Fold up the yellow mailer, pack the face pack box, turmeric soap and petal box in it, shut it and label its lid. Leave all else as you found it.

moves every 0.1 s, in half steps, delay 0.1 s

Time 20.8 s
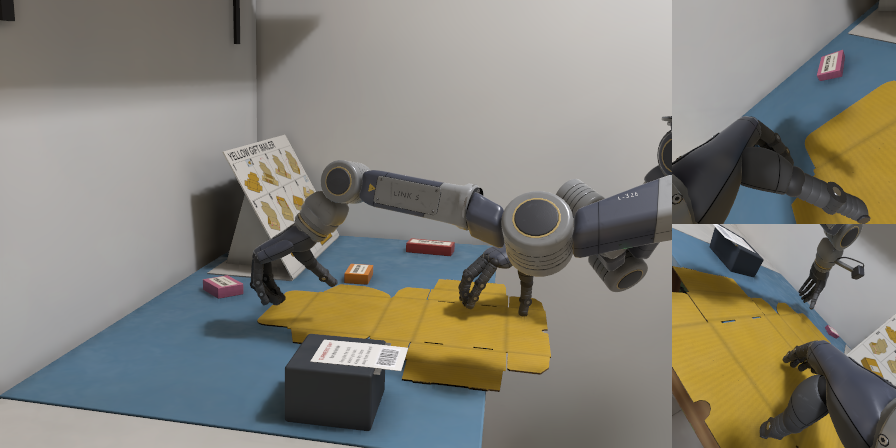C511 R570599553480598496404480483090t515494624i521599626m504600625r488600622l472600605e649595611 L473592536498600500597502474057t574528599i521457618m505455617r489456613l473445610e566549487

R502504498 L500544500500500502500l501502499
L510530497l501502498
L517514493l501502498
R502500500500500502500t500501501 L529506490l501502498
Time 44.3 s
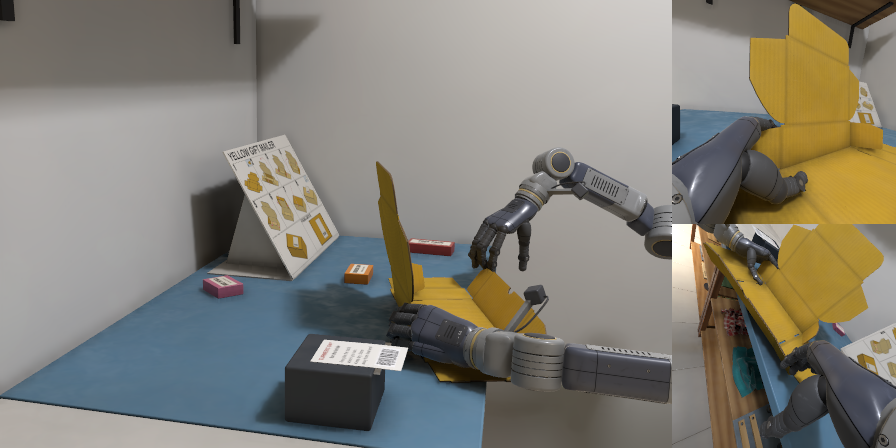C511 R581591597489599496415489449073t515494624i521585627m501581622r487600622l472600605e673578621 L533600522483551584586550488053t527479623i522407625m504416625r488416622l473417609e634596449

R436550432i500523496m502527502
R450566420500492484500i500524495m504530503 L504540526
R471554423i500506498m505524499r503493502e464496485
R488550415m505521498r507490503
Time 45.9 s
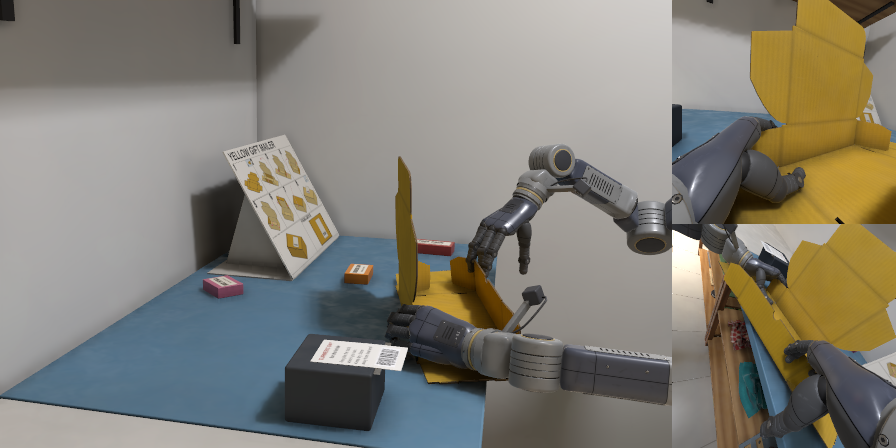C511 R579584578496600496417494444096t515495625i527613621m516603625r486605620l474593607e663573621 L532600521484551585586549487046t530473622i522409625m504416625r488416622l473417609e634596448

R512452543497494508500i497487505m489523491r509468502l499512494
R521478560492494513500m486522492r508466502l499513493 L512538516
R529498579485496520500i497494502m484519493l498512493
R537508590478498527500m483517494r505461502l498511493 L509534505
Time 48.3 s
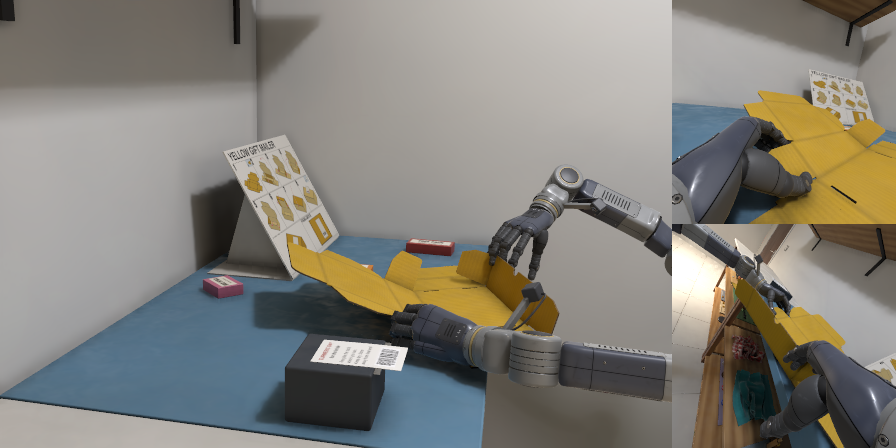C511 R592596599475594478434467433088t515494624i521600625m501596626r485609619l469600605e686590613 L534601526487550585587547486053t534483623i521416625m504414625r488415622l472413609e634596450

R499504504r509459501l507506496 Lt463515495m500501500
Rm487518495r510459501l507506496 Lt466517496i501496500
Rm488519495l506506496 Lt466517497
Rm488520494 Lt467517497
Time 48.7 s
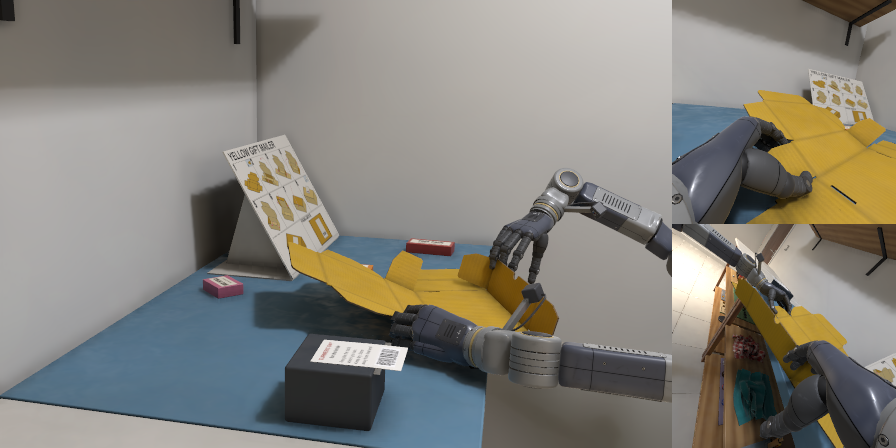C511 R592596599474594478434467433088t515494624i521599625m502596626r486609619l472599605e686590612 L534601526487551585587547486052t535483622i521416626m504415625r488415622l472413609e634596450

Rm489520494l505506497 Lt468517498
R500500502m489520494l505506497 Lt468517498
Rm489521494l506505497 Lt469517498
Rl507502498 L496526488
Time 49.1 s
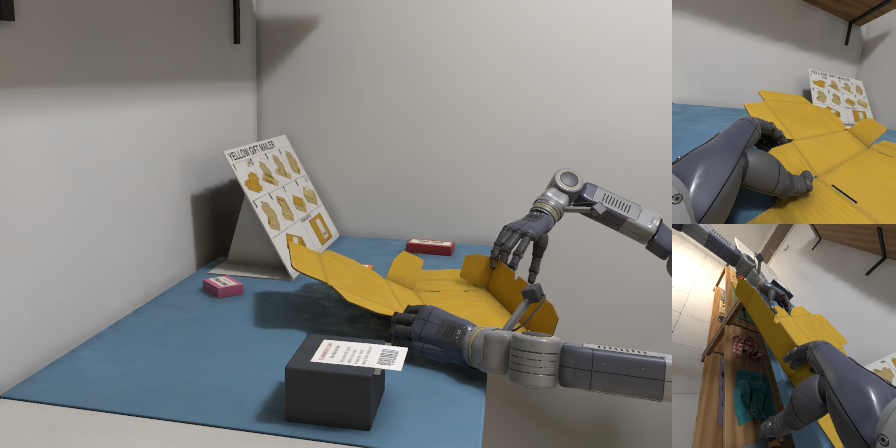C511 R592596599474594478433466433088t515494624i521599625m503597626r487610619l474598605e686590612 L534601526487551585587547485052t536482622i522416626m504415625r488415622l473413609e634596450

Rm489522493 L496520488i499496500
R500500500 L494516487
R503500493500508498500l505503498 L490516483t471518498
R506500485500510498500m489523493r509459501l505502499 L485518482t472517498
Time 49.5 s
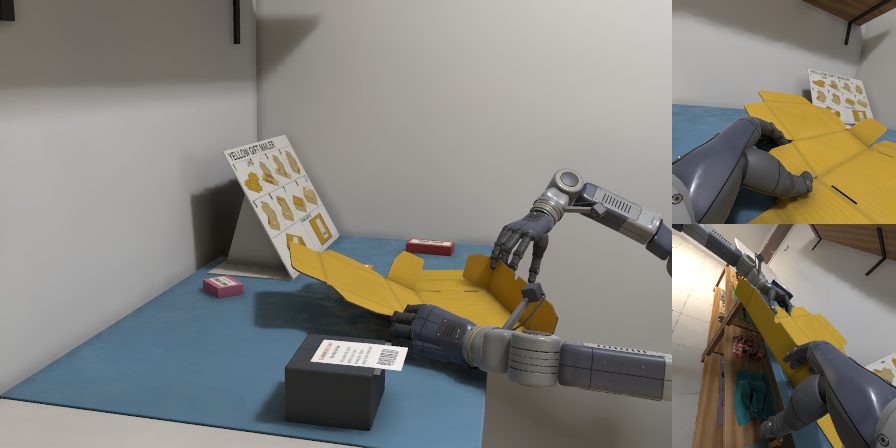C511 R593596598474594479433466434088t515494624i521599625m503597626r487609619l476597606e687591611 L534601526487551585587547485053t535484622i521417626m504415625r488415622l472413609e634596449

R507500477499514496500l504502499e516512486 L481518479t474517498
R506500471499516496500m489524493r508459501e518516481 L479520479t475515498i500494499
R507502467500516498500m489525492l502502499e516520473 L477520479t476515498
R509502464498516498500l501503498 L475520479
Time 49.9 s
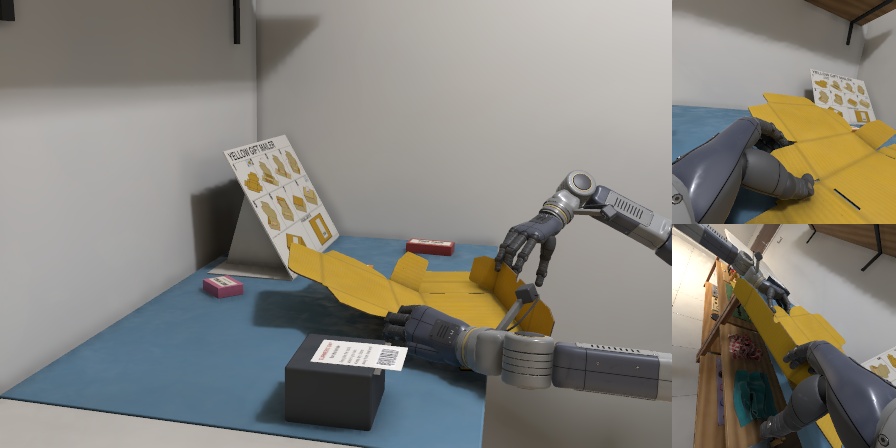C511 R594596592472594481427466440088t515494624i521599625m504596626r487608619l476596606e690594607 L531601524487551585587547485057t536487621i521416625m504415625r488415622l472413609e631595449

R508502460497516496500m489526492 L473518480t474513499
R507502461499516496500l500503499 L473520480t478512500i500494500
R507502461500516498500m489527492l500503499 L473520480t478512500
R507502461500516498500m489528491l499504499 L473520482
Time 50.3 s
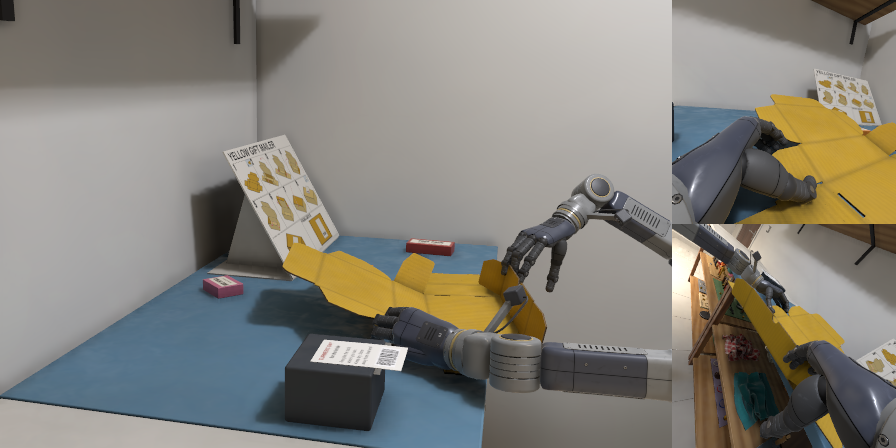C511 R596596583471594483421466448088t515494624i521599625m504596626r487608619l476595606e693599599 L526601521487552585587547485061t538491621i521414625m504415625r488415622l472413609e627592450

R504502459500516498500l498506498 L475518483t476510500
R503502461500514498500m489529491l497506497 L480518487t476508500
R503502465500512498500l496506498 L482518488t474507500i500503500
R504502469500510498500m489530491 L484520490t477507501i500505500
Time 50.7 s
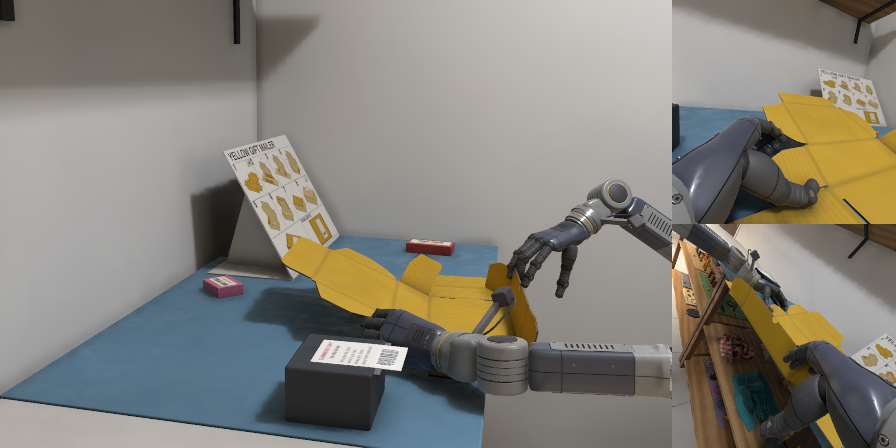C511 R598596576469594486417466456088t515494624i521599625m504596626r487608619l476596606e695602591 L521601519487552585587547484067t539496620i521411625m504415625r488415622l472413609e623589450

R502502473500510498500m489531490l495506498 L486520490t474505501
R499502480l494505498 L489520492
R498502488m489532490l494506498 Lt475505501
R497502496502502498500l495506497 Lt472504500
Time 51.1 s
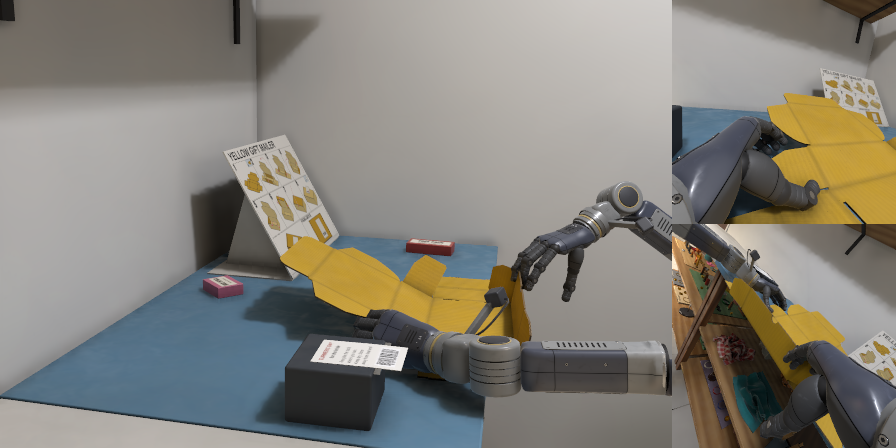C511 R598596572469594487415466460088t515494624i521599625m504596626r488608619l472597606e695604586 L519601518488552585587547484066t538496620i521415625m504415625r488415622l472413609e622588451

Lt472504501
Rm490532490l498505498 Lt473505501
Rl499504499 Lt470504501
Rl500504499 Lt472505501
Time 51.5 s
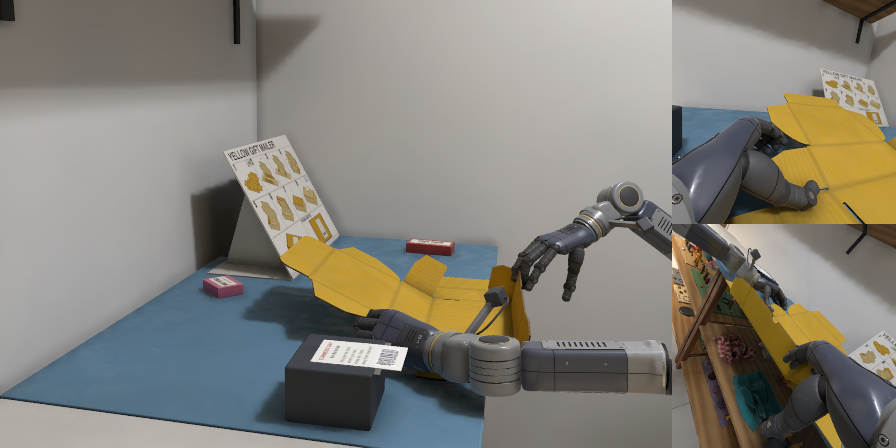C511 R598596572469594488415467460088t515494624i521599625m504596626r488608619l471597606e695603587 L519600518487552585587547484066t538496620i521415625m504415625r488415622l472413609e622588451

Rr507460501l499505498 Lt465503500
Rm490532489l499506497
Rl500505498 Lt465503499
Rl500506497 Lt465503499
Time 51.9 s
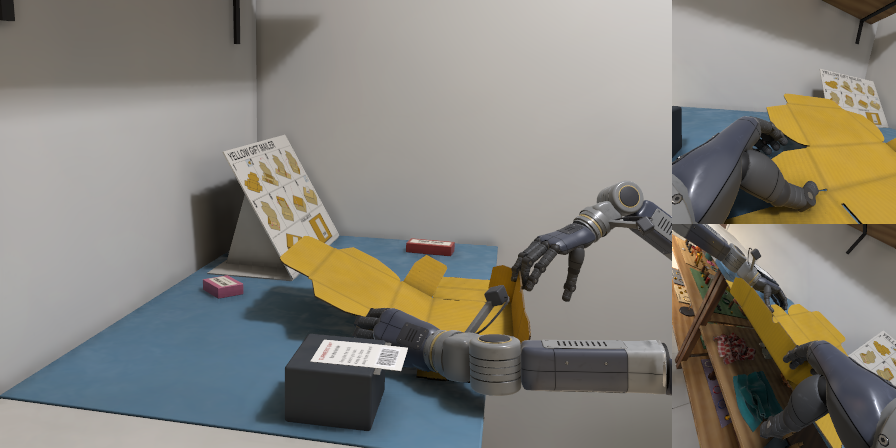C511 R598596572469594488415467460088t515494624i521599625m504596626r488608619l471597606e695603587 L520600518488552585587546485066t535496620i521415625m504415625r488415622l472413609e622588451

Rm490532489 Lt467503499
Rl501505497 Lt469504500
Rl501506497 Lt467502499
Rm490533489l502505498 Lt465503499
Rl502504499 Lt466503499
Lt464502498
Rr506460501l502504498 Lt463502498
Rl501506497 Lt464503498
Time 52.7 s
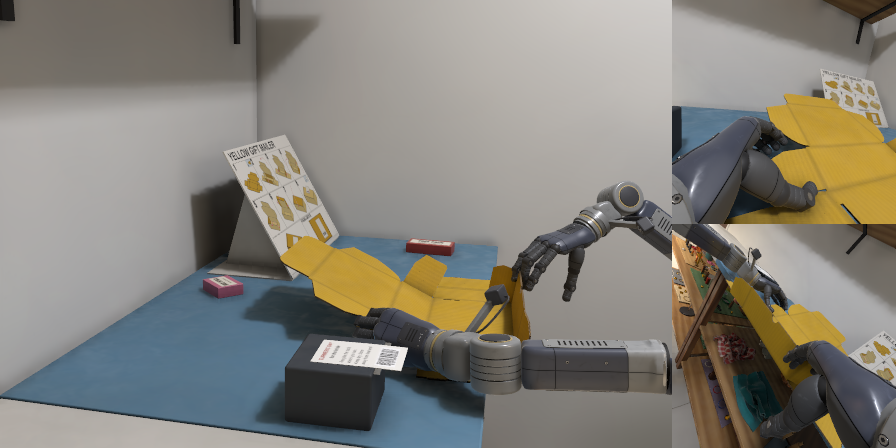C511 R598596572469594488415467460088t515494624i521599625m504597626r488608619l471597606e695603587 L520600519488552585587546485066t535496620i521415625m504415625r488415622l472413609e622588451

Lt463502498
Lt463501498
Rl501507497
hold
hold
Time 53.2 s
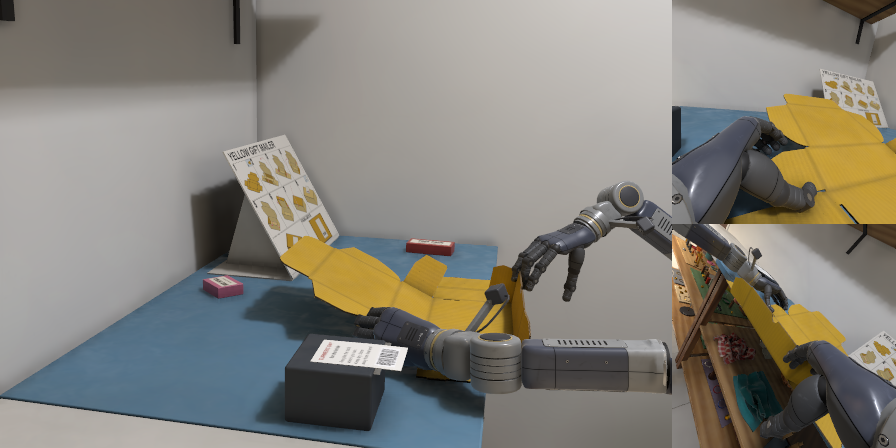C511 R598596572469594487415467459088t515494624i521599625m504597626r488608619l471597606e695603587 L520600519488552585587546485066t534496621i521415625m504415625r488415622l472413609e622588451

Rl501507496
hold
Rl500508496
Rr505460501
Rl500509495
hold
Rl500509495 Lt463501498
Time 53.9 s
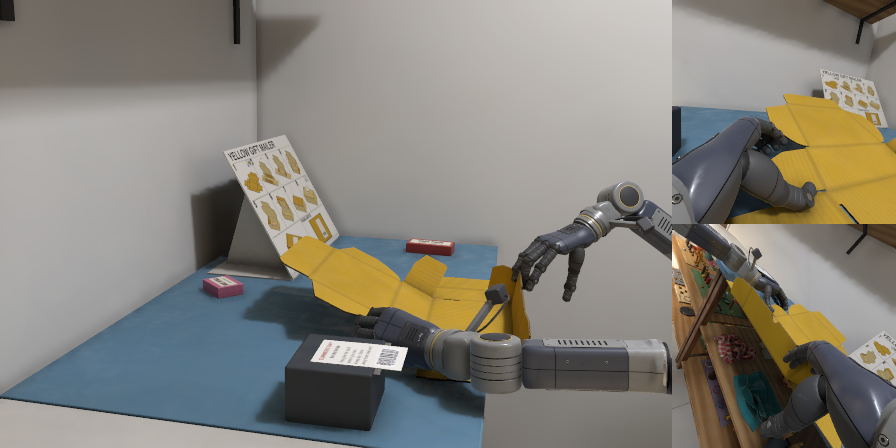C511 R598596572469594488415467459088t515494624i521599625m504597626r488608619l471598606e695603587 L520600519488552585587546485066t534496621i521415625m504415625r488415622l472413609e622588451

hold
hold
R490502501 L487528494
R482502503l500508496 L481528497t460501497
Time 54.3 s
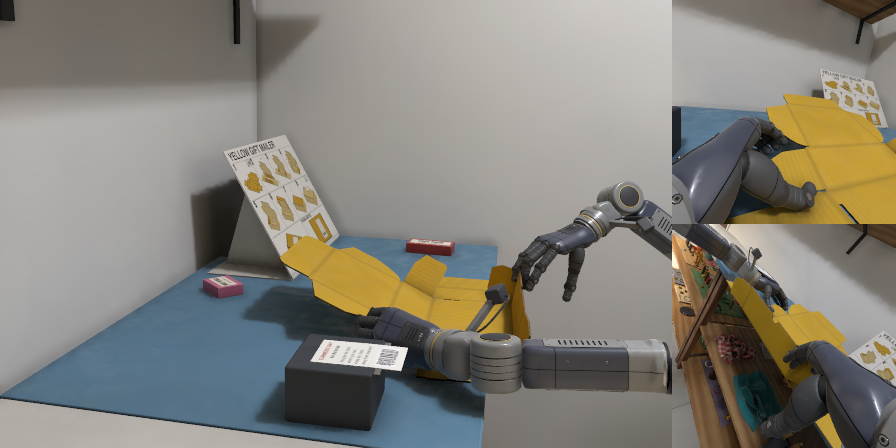C511 R598596572469594488415467459088t515494624i521599625m504597626r488608619l471598605e694603588 L520600519488551585587546485066t533496621i521415625m504415625r488415622l472413609e621588451

R479502505 L478528499t462501497
R480502505l500507497 L480530499t460500497
R488502504498504500500l501505497 L486530498t462500497
R494502503
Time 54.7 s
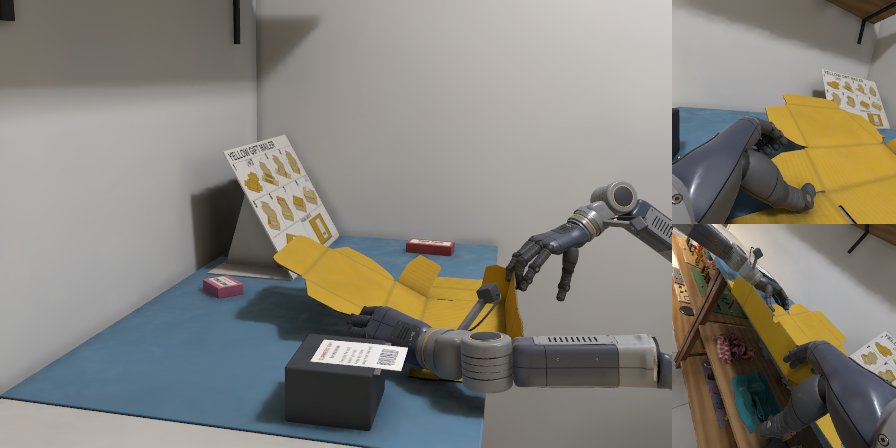C511 R595596572470594488415467459089t515494624i521599625m504598626r488609619l471599605e693602591 L516599519488551585588546484066t532496621i521415625m504415625r488415622l472413609e618586452

Rr505460502l501506497 Lt468501498
Rl500507496 Lt462499497
Rm489532489 Lt465499498
Rl500507496 Lt463499498
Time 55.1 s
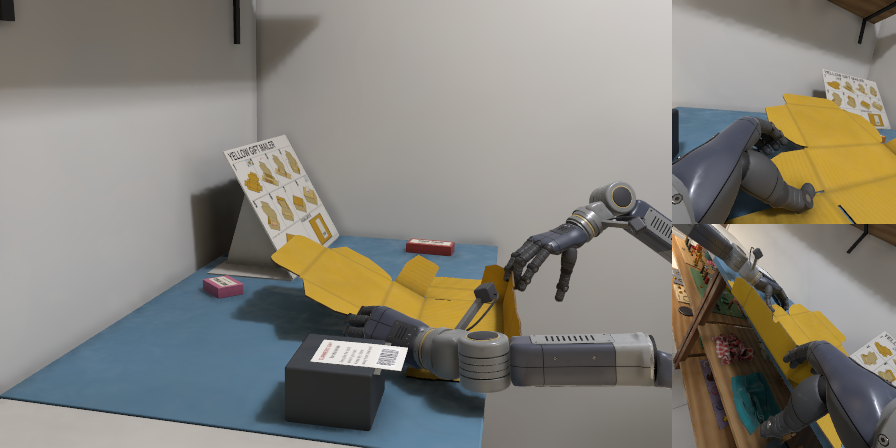C511 R595596572469594488415467459089t515494624i521599625m504598626r488609619l471598605e693602591 L516599519488551585588546484066t531496621i521415625m504415625r488415622l472413609e618585452

Rm497509498r503483504l512499500 Lt462498497
Rm500490499r498514494l513494501 Lt464499498
Rr497514494l511495501 Lt462498497
Rm500492499r496514494l509497500 Lt464498497
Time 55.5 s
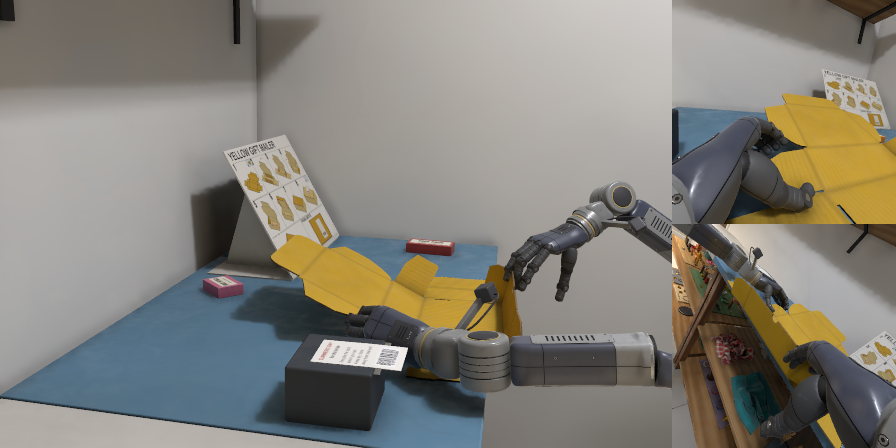C511 R595596573469594488415467460087t515494624i521599625m504594626r487615617l477594607e693602591 L516599519488551585587546485064t530494621i521415625m504415625r488415622l472413609e618585452

Rr497513492l508499499 Lt465500497
Rr499513491l508501499 Lt469501498
Rr500511492l508501499 Lt465500497
Rl508501499 Lt469501498
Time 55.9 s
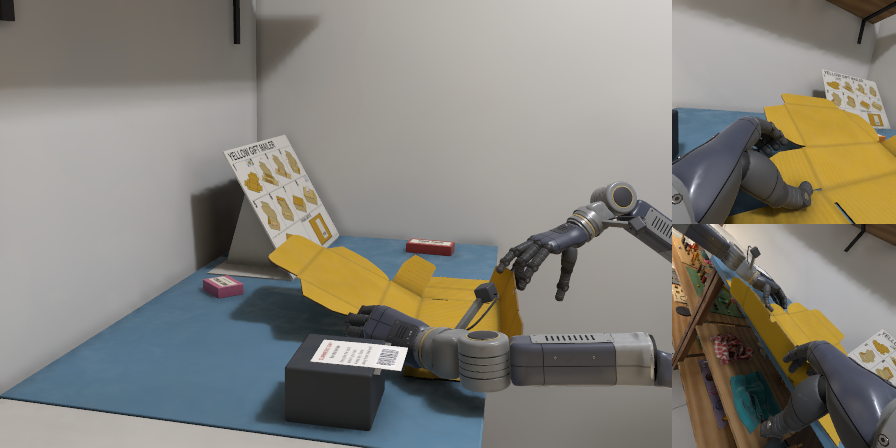C511 R595596573469594487414467461084t515494624i521599625m504588625r483633606l478591608e693602590 L516599519488552585587546484063t530493621i521415625m504415625r488415622l472413609e618585452

Rr500504498l508501499
Rr500503498l508501499 Lt465499497
Rr500503498l508500499
Rr499504497l508500499 Lt469500498
Rl508500499
Rl508501499 Lt466499497
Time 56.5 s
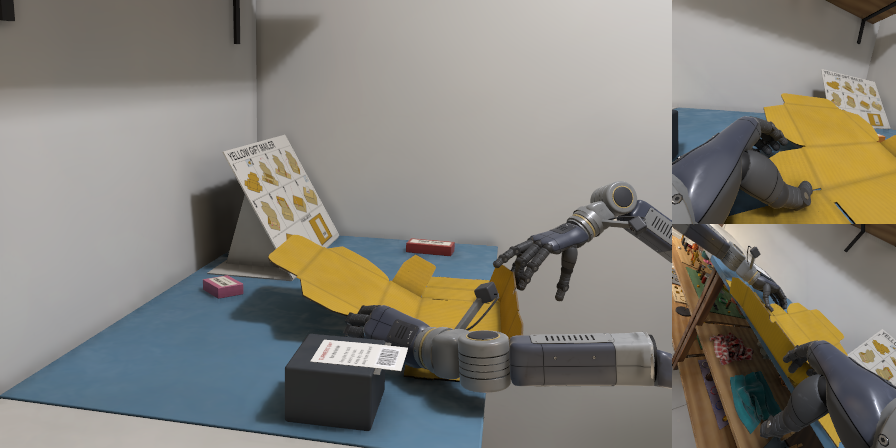C511 R595596573469594487414467461084t515495625i521599625m504588625r482643600l478591608e693602590 L516599519488552585587546484063t530493621i521415625m504415625r488415622l472413609e618585452

Rl508501499 Lt468499498
R494504499l508501499 Lt465498498
R492504499l508500499 Lt466498498
Rl508501499 Lt465497497
Rl508501499 Lt469501498
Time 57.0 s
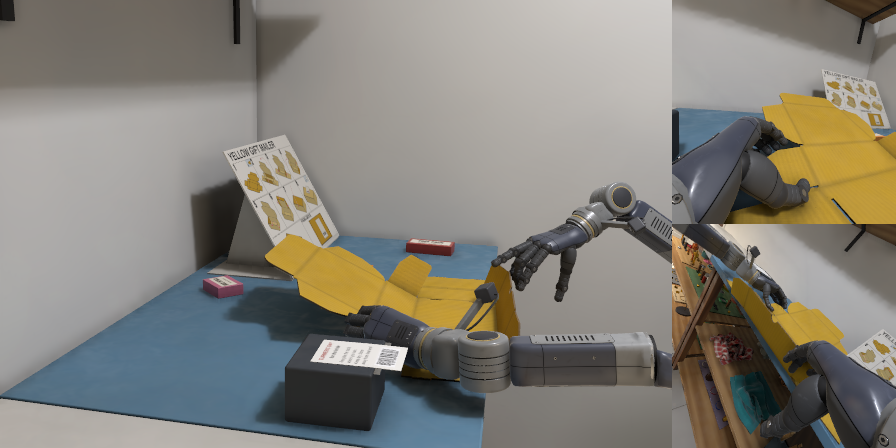C511 R595596573469594487414467461084t515495625i521599625m504588625r482643600l478592608e693602591 L516599519488552585587546484059t527489622i521415625m504415625r488415622l472413609e618585452

Rl508500499
Rl508500499
R496484499t500508500i500492500m500492500r505455522l497496501
R496450499t500511500i500488500m500488500r505452522l495489501e476476556
R494428499t500510500i500489500m500488501l495490501 Lt469501498
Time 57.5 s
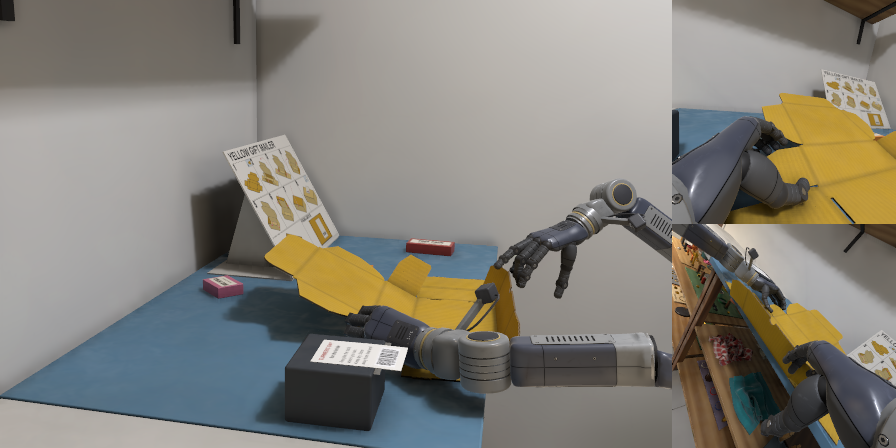C511 R595591572469594487414467461069t515502625i521592626m504581625r486607620l476585610e690600596 L516599519488551585587547484058t527488622i521415625m504415625r488415622l472413609e618586452

R488426498502498498500t500510500i500489500m500488501r501484502l497493499
R472436486501494494500t500512500i500489500m500495500r500488500l499492499
R446452473503488490500t500512500i500489500m500495500r500489500l500497500
R418470461504486487500t500511500i500488500r500489500l500495500
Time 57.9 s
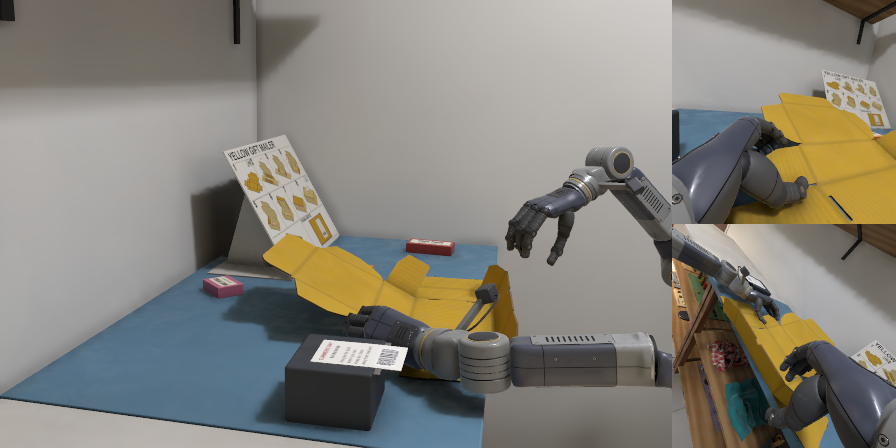C511 R589576570474596488415471456044t515515625i521578626m504571626r487587622l473574609e674588612 L516599519487552585587547484055t526486622i521415625m504415625r488415622l472413609e618586452

R395484454504486487500t500509500i500495500m500498500r500488500 Lt469504498
R380494452504490487500t500504500i500495500r500488500 Lt469505498
R377500457505494491500t501500500i500498500r500490500e398430480
R390514465505494493500t501504499i500495499m500499499 Lt469506497
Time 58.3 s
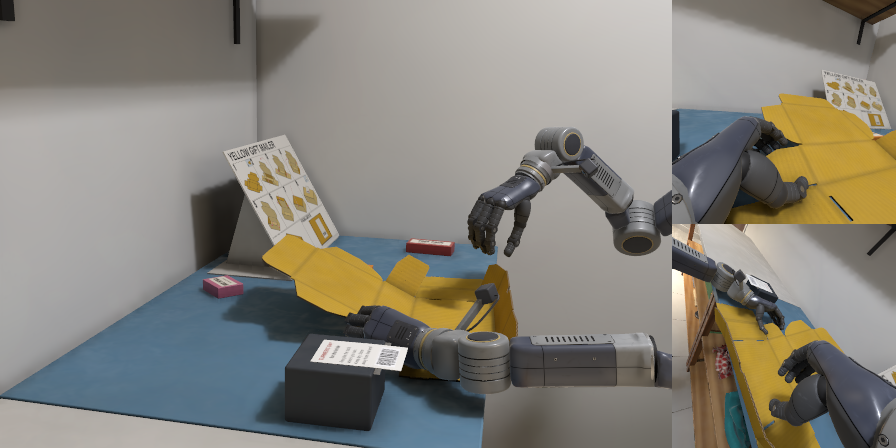C511 R565573560484598489417481448032t515522625i521570626m504569626r487573622l473572609e649571612 L516599519488551585587547484056t527486623i521415625m504415625r488415622l472413609e618586452

R410532477505494495500t500502500i500499500m500501500 Lt469506498
R429550484504494497500t500502500m500501500 Lt468506498
R442566488502492500500
R457568494502492500500 Lt468507497
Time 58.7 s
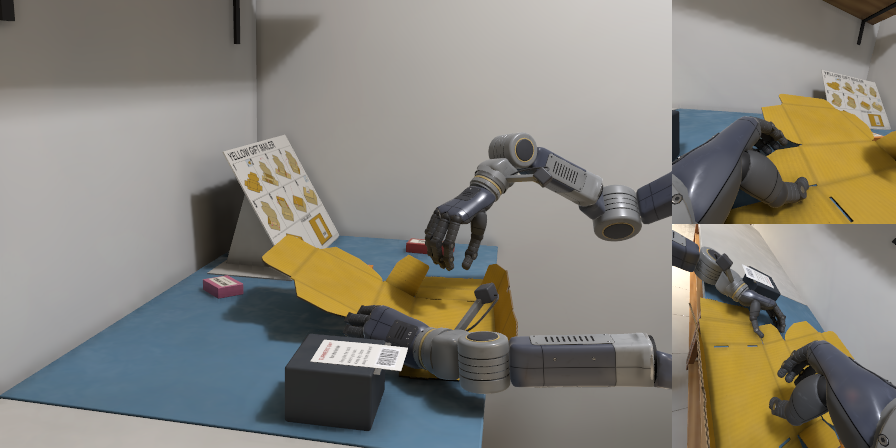C511 R549582555488599491419485443030t515524625i521569626m504570625r487570622l473572609e639566604 L516599519488551585587547484056t526486623i521415625m504415625r488415622l472413609e618586452

R476554499
R490550501 Lt468508497
R496556501
R498556500 L498530498t468507497
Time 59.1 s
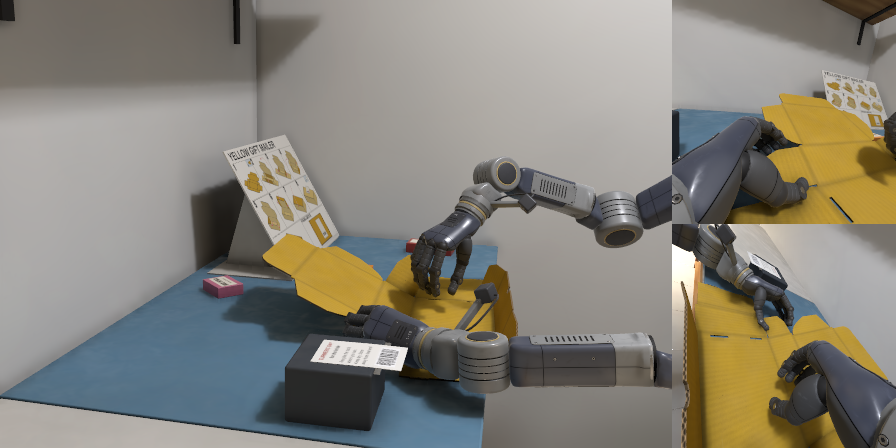C511 R546594555489599492420486441030t515524625i521569626m504570625r487570622l473572609e640570601 L516599519488551585587547485057t526487623i521415625m504415625r488415622l472413609e618586452

R498544500e510514501 L497526496t468508497
R500534500 L499516492
R504526499 L498500486
R510526497 L497478480t470508496e503498479
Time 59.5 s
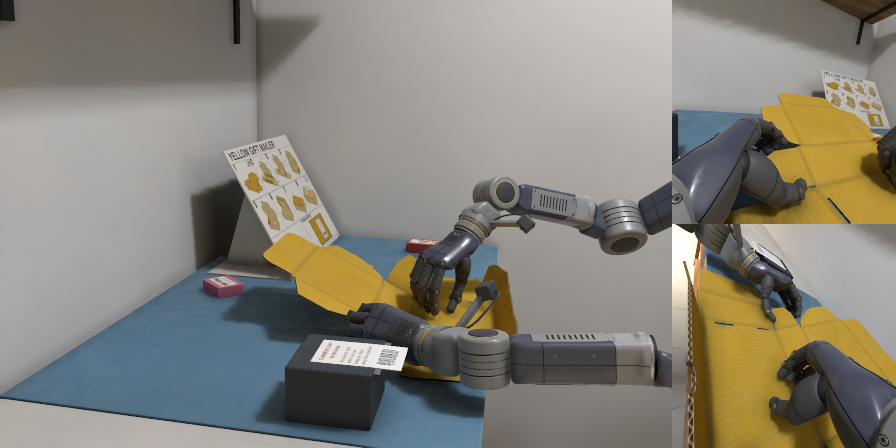C511 R546599555488599491420485442028t516526624i521569626m504570625r487570622l473572609e642572602 L516597519487552584587547484058t519488624i521415625m504415625r488415622l472413609e619586452

R515526492 L499456478t472507495e502494471
R515526492t500496501 L500450484490498503500t479504495e497488468
R511528494t502494502 L498454498480494503500t493500498e489478465
R508530497t505493502 L499462508472490500500t514497504e483466464
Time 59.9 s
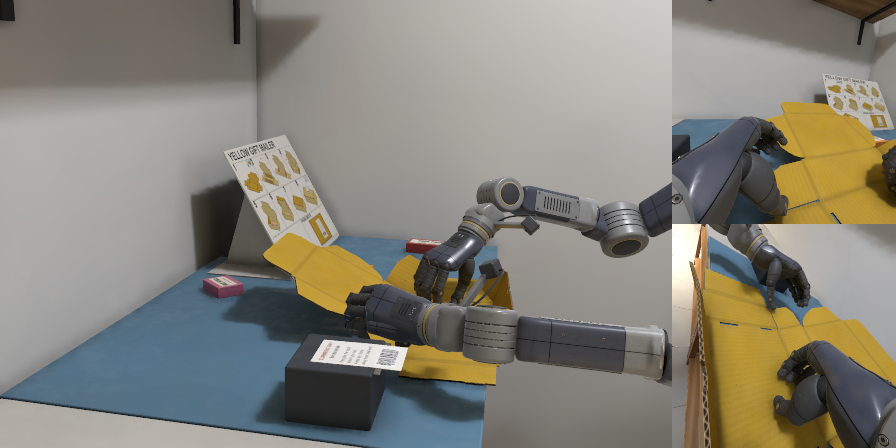C511 R548600554488599492420485441025t510529623i521569626m504570625r487570622l473572609e643573602 L516588516484561577587546482064t492494619i521415625m504415625r488415622l472413609e618583444

Rt507492502 L499468510467490499500t521497505e475456465
Rt508491502 L497472510465490499500t519497504
Rt509490503 L496476513465488499500
Rt509489503 L496478515465488499500
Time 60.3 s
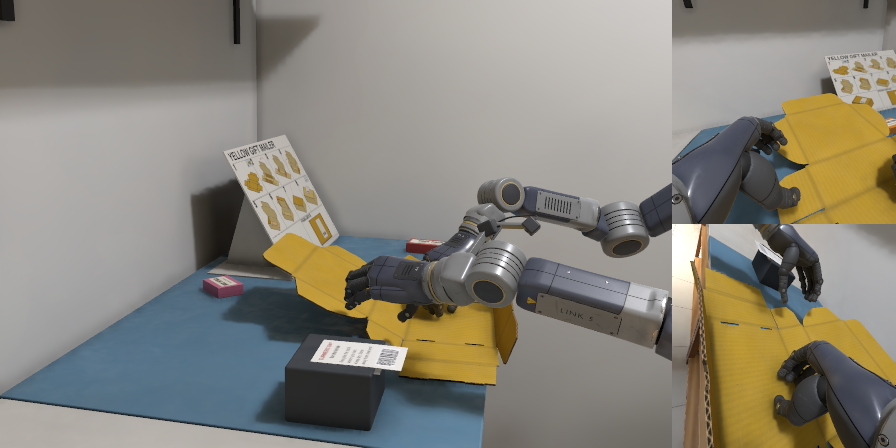C511 R548600555487599492420485441025t511529623i521569626m504570625r487570622l473572609e643573602 L515583517479577560589541479061t513491624i521415625m504415625r488415622l472413609e612573438

Rt510488503 L496482517465488499500t502499500
Rt511488503 L496484517465486499500
Rt511487503 L499488518465486499500
Rt512486503 L497490519465488499500
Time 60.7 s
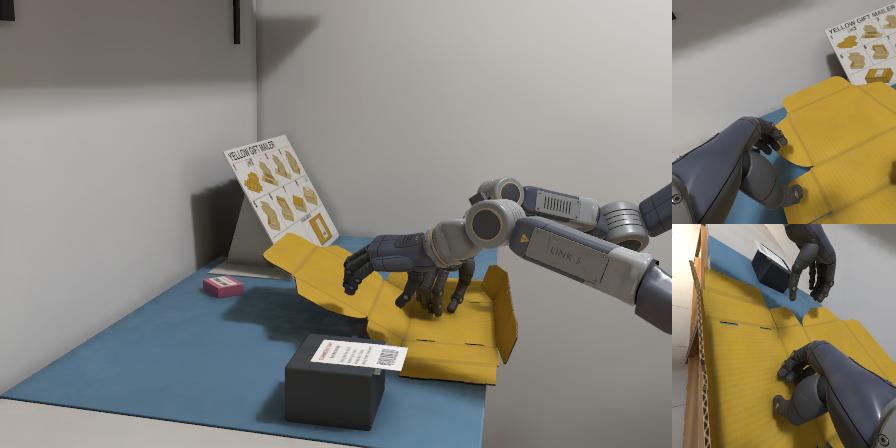C511 R547599555487599492420485441026t512529623i521569626m504570625r487570622l473572609e643573602 L514580520475590536591534478060t515490624i521415625m504415625r488415622l472413609e605564442

Rt512485503 L497492519464488499500
Rt513484503 L497494521465488499500
L497494521465488497500
Rt513483502 L498494514473492498500
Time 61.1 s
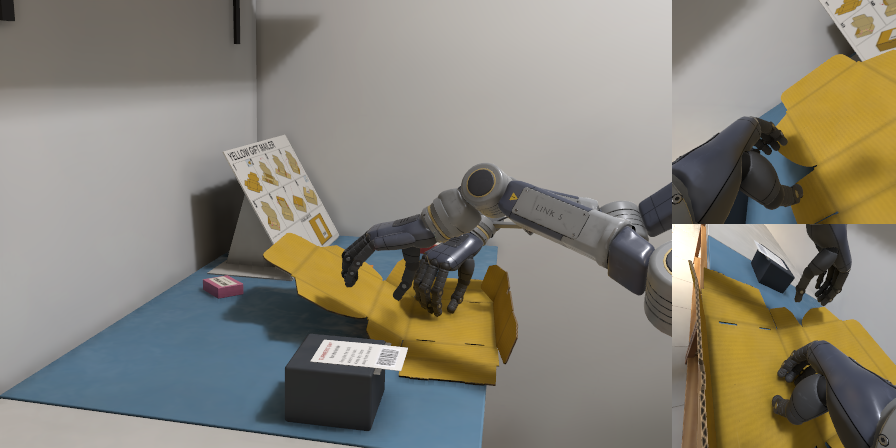C511 R547599555487599492420485441026t513528624i521569626m504570625r487570622l473572609e643573602 L513579524475596508594527478060t515490624i521415625m504415625r488415622l472413609e598555453

Rt514482502 L501496506488496500500
hold
Rt514481502
Rt514481502
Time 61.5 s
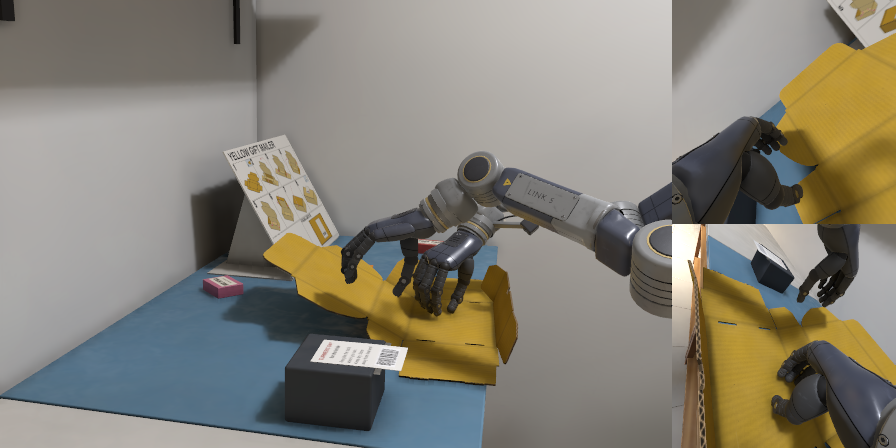C511 R547599555487599492420485441027t514528624i521569626m504570625r487570622l473572609e643573602 L513578524475597502594525478060t515490624i521415625m504415625r488415622l472413609e597553455

Rt515480502
hold
Rt515479501 L500502500
Rt513479501
hold
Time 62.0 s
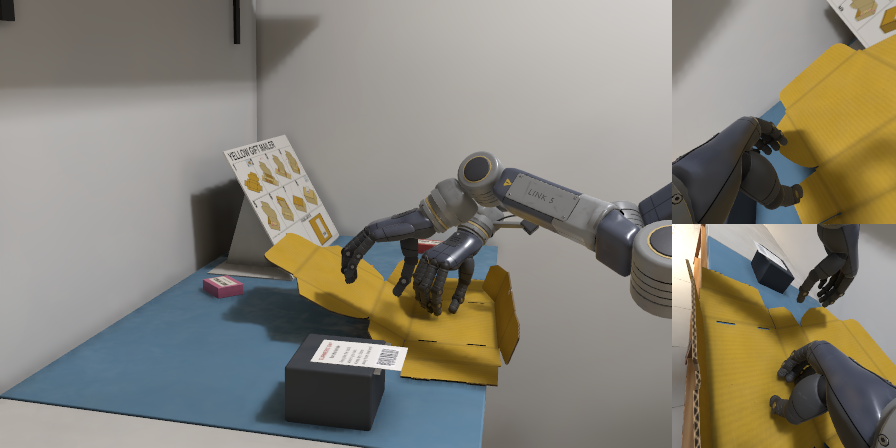C511 R547599555487599492420485441028t516526624i521569626m504570625r487570622l473572609e643573602 L513578524475597502594525478060t515490624i521415625m504415625r488415622l472413609e597553455

Rt513479501
hold
hold
R514526496499500496500t510481501
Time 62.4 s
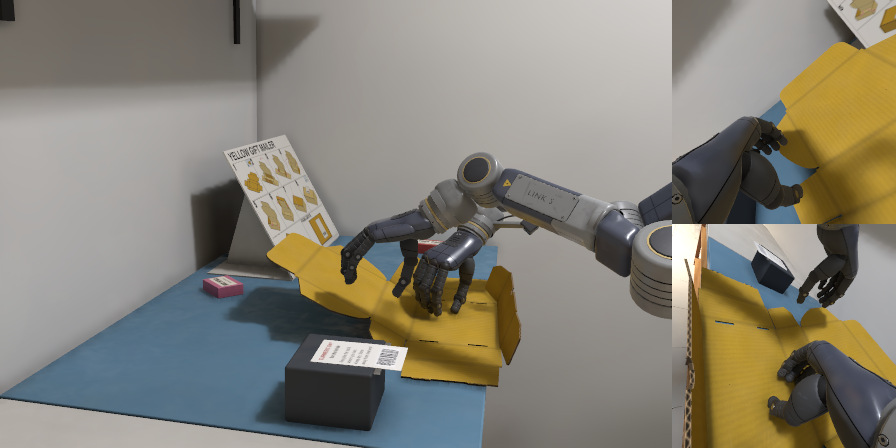C511 R547599554487599492420485441030t518524624i521569626m504570625r487570622l473572609e643573602 L513578524475597502594525478060t515490624i521415625m504415625r488415622l472413609e597553455

R518522495t509481501
R521520495t506483501
R523520495
R518520495t503486502
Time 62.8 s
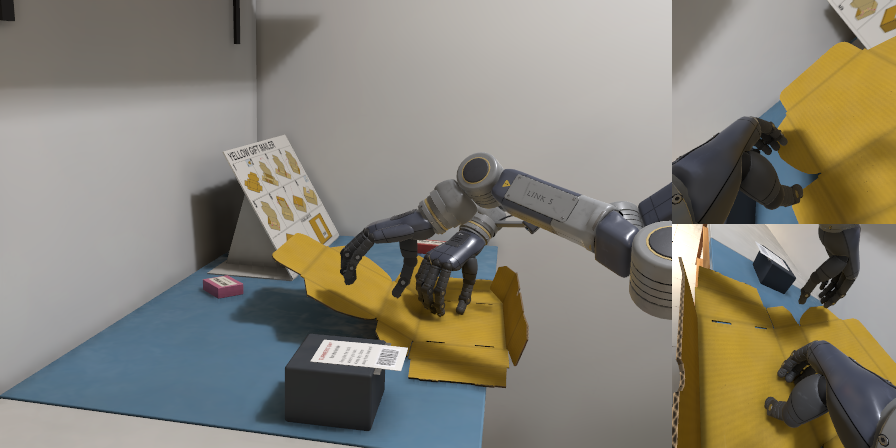C511 R549599554488599492420486441033t521521624i521569626m504570625r487570622l473572609e644574603 L513579524475597502594525478060t515490624i521415625m504415625r488415622l472413609e597553455

Rt502487502
Rt501488502
R508522499t500489501
Rt499490501
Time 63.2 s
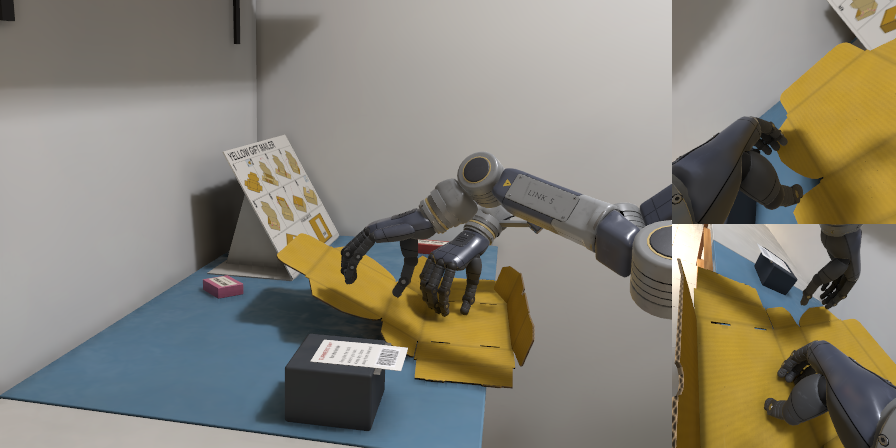C511 R550599553489599492420486441033t520521626i521569626m504570625r487570622l473572609e644574603 L513578524475597502594525478060t515490624i521415625m504415625r488415622l472413609e597553455

R510524499t497490500 B501500500
R514524498t497491500 B503499501
R516524500t497492500 B505498501
R518522499t497492501 B507498501
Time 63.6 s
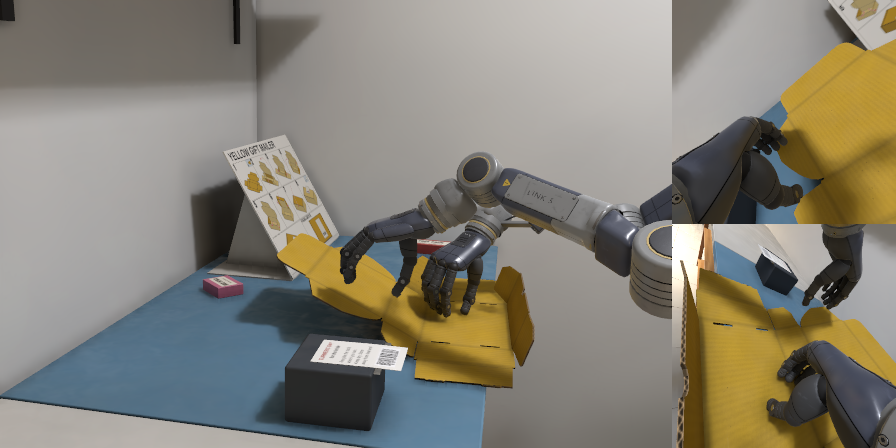C511 R551599553489599492420486441033t518522625i521569626m504570625r487570622l473572609e644575603 L512578524475597502594525479060t515490624i521415625m504415625r488415622l472413609e596553456

R522522499t497492501 B509498502
R524522497500502500500t496492501 B511497503
R526522496t496493501 B512497503
R530522496t496494501 B513496503
